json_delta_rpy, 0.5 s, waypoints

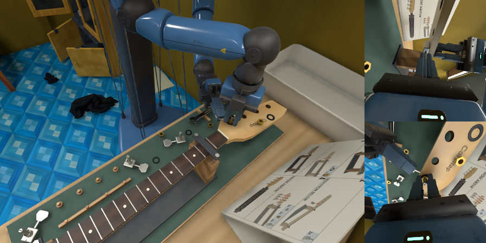R 530 -89 162, 0 0 -100, 92 40 0, 16. L 486 -76 124, 85 -52 0, 0 0 100, 4. Base. Camera 697 -456 605, -44 44 -78, 66 75 6

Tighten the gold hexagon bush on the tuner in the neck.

{"right": {"position": {"x": -0.1, "y": 0.1, "z": -0.4}, "rotation": {"roll": -0.1, "pitch": -0.1, "yaw": -62.4}, "grip": 0.00}, "left": {"position": {"x": 0.1, "y": -0.1, "z": 0.6}, "rotation": {"roll": -0.1, "pitch": 0.3, "yaw": 0.1}, "grip": 0.00}, "base": {"forward": 0.1, "left": 0.0, "turn_left": 0.0}}
